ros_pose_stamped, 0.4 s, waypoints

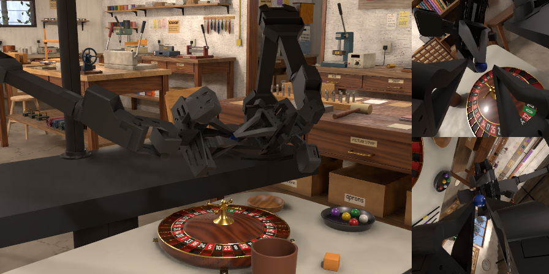R 430 91 994, -2 99 -16, -71 10 70, 16. L 428 104 986, -1 -98 -18, -70 13 -70, 38. Camera 1155 -452 1198, -81 54 -22, 56 83 0
right_pose: {position: {x: 0.4299, y: 0.0908, z: 0.9937}, orientation: {x: -0.298, y: 0.702, z: 0.600, w: 0.241}}
right_gripper: {position: 0.0162}
left_pose: {position: {x: 0.4281, y: 0.1040, z: 0.9862}, orientation: {x: 0.290, y: -0.710, z: 0.593, w: 0.246}}
left_gripper: {position: 0.0382}

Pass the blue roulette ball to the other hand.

right_pose: {position: {x: 0.4234, y: 0.0806, z: 0.9886}, orientation: {x: -0.299, y: 0.734, z: 0.569, w: 0.219}}
right_gripper: {position: 0.0070}
left_pose: {position: {x: 0.4266, y: 0.1272, z: 0.9881}, orientation: {x: 0.293, y: -0.710, z: 0.591, w: 0.246}}
left_gripper: {position: 0.0660}
